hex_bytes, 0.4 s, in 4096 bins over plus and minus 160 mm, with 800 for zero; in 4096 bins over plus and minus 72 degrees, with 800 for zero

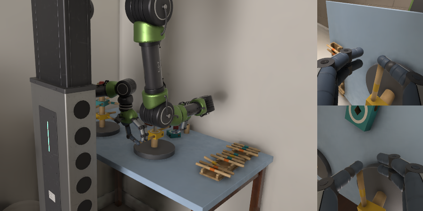R 93 500 1423, -40 87 30, 69 50 -52, 23, tips 0 -21 145, 12 20 147, -12 20 147. L -59 478 1190, 51 77 -39, -61 64 47, 24, tips 0 21 145, 12 -20 147, -12 -20 147. Base. Camera 582, 1 26 97, 100 -4 0

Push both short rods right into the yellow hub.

78C7D5815800800800D0A80080080080080080080080080078D7DE811800800800CF7800800800800800800800800800800800800
